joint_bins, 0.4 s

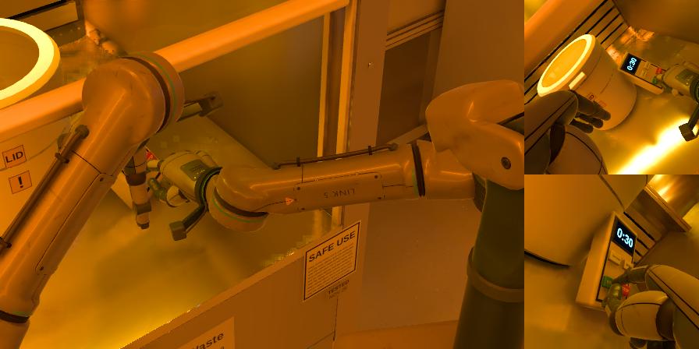R joints 105 -8 76 77 27 62 -112, 574 277 960, 39 20 -90, 80 41 44, 0, tips 33 78 94, 29 110 115, 6 29 74, -8 26 68, -19 28 64. L joints 165 83 73 122 24 160 167, 347 334 1182, 0 0 -100, -90 -43 0, 93, tips 15 10 122, 21 -103 119, 4 -105 123, -13 -106 119, -28 -102 98. Torso joints 726. Camera -439 277 1835, 77 -11 -63, -14 -99 0

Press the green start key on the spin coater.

154 163 133 184 133 146 132 0 128 128 128 128 128 128 128 128 128 128 128 128 128 128 128 128 128 128 128 128 128 128 255 128 128 128 128 128 128 128 128 128 128 128 128 128 128 128 128
